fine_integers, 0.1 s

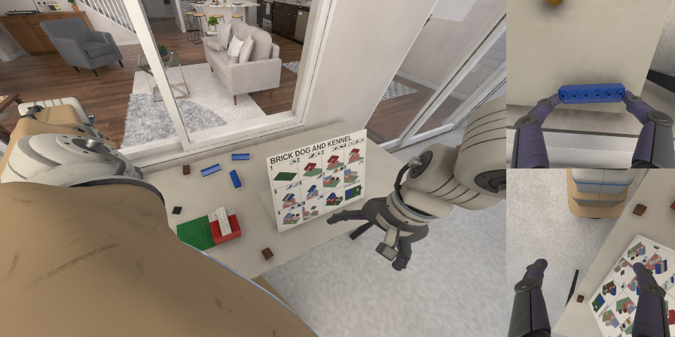R 345 -40 243, 0 0 -100, 0 100 0, 126, tips 0 -74 146, 0 74 147. L 48 785 35, 1 1 -100, -95 31 0, 88, tips 0 54 146, 0 -51 147. Base. Head 42 48. Camera 79 57 642, 50 44 -75, 67 -74 0
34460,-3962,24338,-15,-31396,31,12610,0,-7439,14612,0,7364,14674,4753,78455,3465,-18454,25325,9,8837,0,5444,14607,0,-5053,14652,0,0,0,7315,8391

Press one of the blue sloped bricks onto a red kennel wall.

34455,-3950,24344,-13,-31389,8,12610,0,-7436,14613,0,7360,14675,5331,77565,4388,-18544,25212,54,7379,0,1751,14133,0,71,13362,-16,18,0,7290,8394
